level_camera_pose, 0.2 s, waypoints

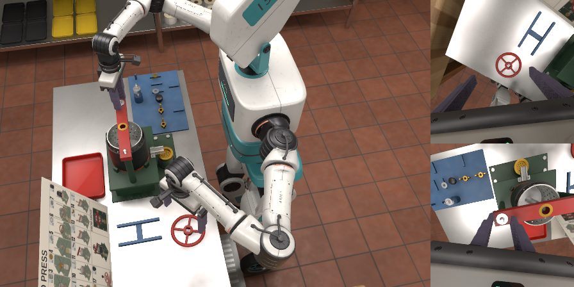R -315 1140 975, 0 100 0, -15 0 -99, 40. L -78 1205 575, 0 100 0, -77 0 64, 128. Base. Camera 1409, 1 82 57, 100 -1 0
R421785494500600500485500401040 L481801394500600500423500564128 B500500500

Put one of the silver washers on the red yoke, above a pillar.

R421784494500600500485500401040 L480801394500600500423500564128
